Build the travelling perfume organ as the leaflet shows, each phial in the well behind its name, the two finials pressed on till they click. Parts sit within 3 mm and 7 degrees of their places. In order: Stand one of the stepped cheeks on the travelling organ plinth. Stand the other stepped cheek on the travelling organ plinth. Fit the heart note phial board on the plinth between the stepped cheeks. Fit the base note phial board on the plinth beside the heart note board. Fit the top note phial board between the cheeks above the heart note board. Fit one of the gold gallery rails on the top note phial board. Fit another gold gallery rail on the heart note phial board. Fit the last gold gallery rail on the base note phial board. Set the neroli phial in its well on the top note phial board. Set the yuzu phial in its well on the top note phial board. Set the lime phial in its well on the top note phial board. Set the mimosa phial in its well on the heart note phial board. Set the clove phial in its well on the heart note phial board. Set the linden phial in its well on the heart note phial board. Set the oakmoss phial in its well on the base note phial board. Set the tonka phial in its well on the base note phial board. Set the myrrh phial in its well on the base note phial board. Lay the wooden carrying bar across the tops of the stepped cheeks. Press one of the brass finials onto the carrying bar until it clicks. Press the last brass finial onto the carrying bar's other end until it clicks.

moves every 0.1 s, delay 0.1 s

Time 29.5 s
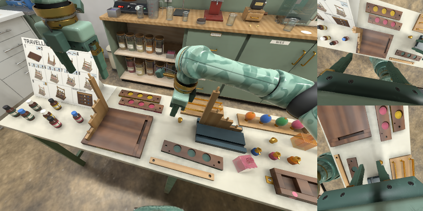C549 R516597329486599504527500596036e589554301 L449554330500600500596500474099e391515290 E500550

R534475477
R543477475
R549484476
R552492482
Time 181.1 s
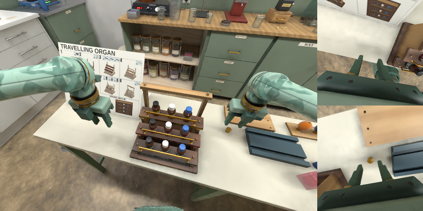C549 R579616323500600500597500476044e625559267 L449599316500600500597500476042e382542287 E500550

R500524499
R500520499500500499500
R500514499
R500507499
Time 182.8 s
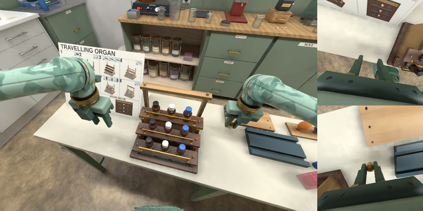C549 R577616323501600499597499476021e623561269 L449599316500600500597500476042e382542287 E500550

R473456506
R472456505
R474455504
R475455503
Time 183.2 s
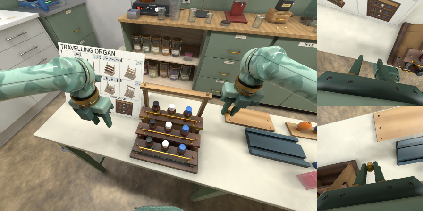C549 R565597326501600499597499476021e619552279 L449599316500600500597500476042e383542287 E500550

R475455503
R474455502e481471521
R472457501
R470461499
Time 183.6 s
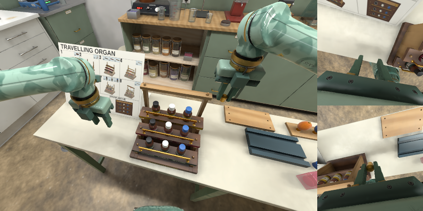C549 R554577328501600499597499476021e612539289 L449599316500600500597500476042e383542287 E500550

R471470498
R474480497
R482492497
R490500498
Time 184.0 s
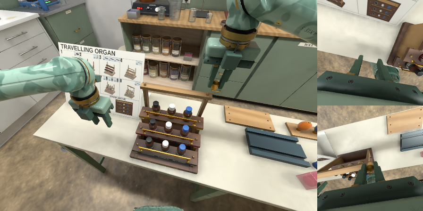C549 R542564327501600499597499476021e603528295 L449599316500600500597500476042e383542287 E500550

hold
R499501500
hold
hold
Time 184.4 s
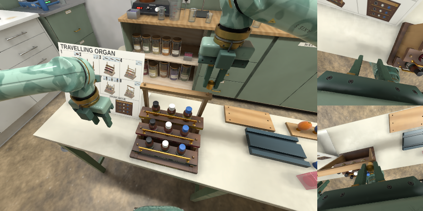C549 R539564327500600499597500476021e602528296 L449599316500600500597500476042e382542287 E500550

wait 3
R500502497
R500504494
R500504493
R500504495499500500500
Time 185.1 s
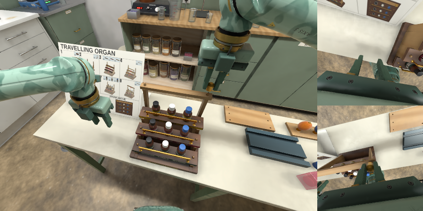C549 R539565326500600499597500476021e602528296 L449599316500600500597500476042e382542286 E500550

R500504497
R500503498
R500504499e500507501
R501505500
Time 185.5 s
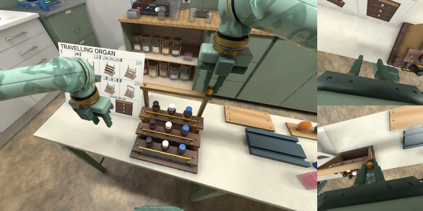C549 R539567325500600498597499476021e603529296 L449599316500600500597500476042e383542286 E500550

R500506500
R500505499
R500506499
R500509500
